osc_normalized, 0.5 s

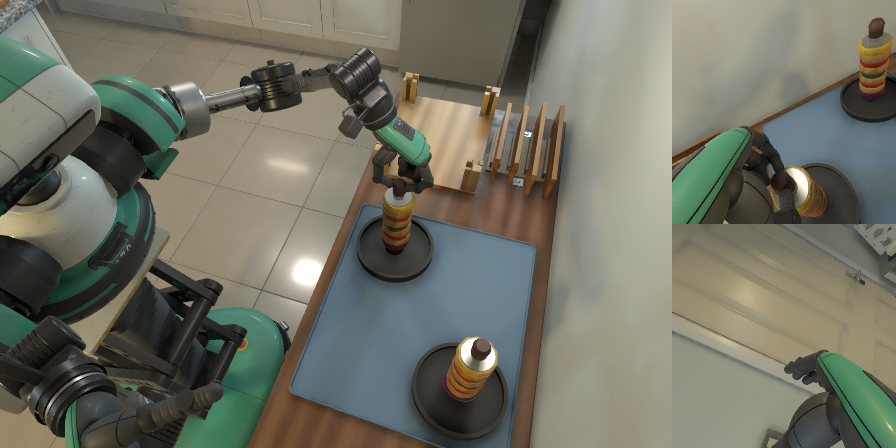R 505 -250 460, 93 32 17, 34 -93 -11, 96, tips 15 -12 123, 21 106 124, 4 106 125, -13 107 122, -28 104 102. L 534 267 210, -8 -18 -98, -99 -8 10, 10, tips 17 -29 106, 18 -64 107, 7 -45 66, -10 -42 58, -21 -40 53. Base. Camera 641 -253 855, -24 53 -82, 94 34 -6

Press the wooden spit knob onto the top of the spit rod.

[0.000, 0.000, 0.000, 0.000, 0.000, 0.000, -1.00, 0.000, 0.000, 0.000, 0.000, 0.000, 0.000, 0.000, 0.000, 0.000, 0.000, 0.000, 0.000, 0.000, 0.000, 0.000, -0.007, 0.006, -0.089, 0.234, 0.015, -0.032, 0.85, 0.000, 0.000, 0.000, 0.000, 0.000, 0.000, 0.000, 0.000, 0.000, 0.000, 0.000, 0.000, 0.000, 0.000, 0.000, 0.000, 0.000, 0.000]
